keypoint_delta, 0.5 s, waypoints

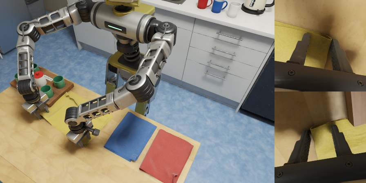R -481 877 673, 3 100 6, 56 -6 83, 38. L -236 873 512, 3 100 7, -55 7 -83, 38. Base. Camera 1691, 1 72 69, 100 -1 0

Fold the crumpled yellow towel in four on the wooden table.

R506503509512499519489502485 L503501506513499517492502485 B500500500
